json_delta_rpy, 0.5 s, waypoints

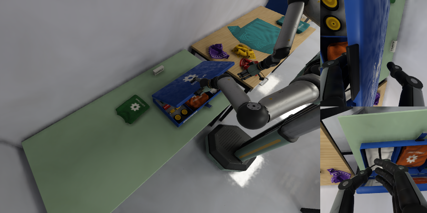R 376 -12 242, 42 0 -91, -2 100 0, 5, tips 0 -12 145, 23 10 146, 0 10 146, -23 10 147. L 528 366 250, 64 2 -77, 77 1 64, 64, tips 0 41 145, 23 -41 147, 0 -41 147, -23 -40 147. Base. Camera 194 1000 1053, 38 -35 -85, -64 -77 3

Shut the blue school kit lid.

{"right": {"position": {"x": 0.4, "y": -0.2, "z": -0.2}, "thumb": {"thumb_x": 0.0, "thumb_y": 0.3, "thumb_z": -0.6}, "index": {"index_x": 0.0, "index_y": 0.1, "index_z": 0.0}, "middle": {"middle_x": 0.0, "middle_y": 0.2, "middle_z": 0.0}, "ring": {"ring_x": 0.0, "ring_y": -0.1, "ring_z": 0.0}}, "left": {"position": {"x": -14.9, "y": -0.7, "z": -21.6}, "rotation": {"roll": -0.1, "pitch": -1.6, "yaw": 0.1}, "grip": 0.50, "thumb": {"thumb_x": 0.0, "thumb_y": -0.1, "thumb_z": 0.0}, "index": {"index_x": 0.0, "index_y": 1.8, "index_z": -0.1}, "middle": {"middle_x": 0.0, "middle_y": 1.4, "middle_z": 0.0}, "ring": {"ring_x": 0.0, "ring_y": 0.5, "ring_z": 0.0}}, "base": {"forward": 0.0, "left": -0.1, "turn_left": 0.0}}
